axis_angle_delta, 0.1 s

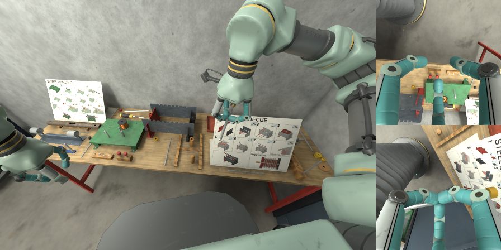R 380 -181 1241, 1 0 -100, 25 -97 0, 1, tips 0 -5 131, 7 3 130, -10 9 131. L 339 356 1128, 0 0 -100, -34 94 0, 43, tips 0 30 147, 25 -14 147, -25 -15 146. Base. Camera 104 -12 1524, 69 -12 -72, -16 -99 0

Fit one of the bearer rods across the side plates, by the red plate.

right position: 1.3 1.3 -0.9; rotation: 0.00 0.00 -1.00 21.0; gripper: 1.6; thumb: 0.0 1.9 -1.8; index: -2.2 -1.2 -2.5; middle: 2.3 -2.1 -2.7
left position: 0.1 0.0 0.0; rotation: -0.30 0.95 -0.07 0.1; gripper: 4.4; thumb: 0.0 0.0 0.0; index: 0.0 0.0 0.0; middle: 0.0 0.0 0.0
base: 0.0 0.0 0.0
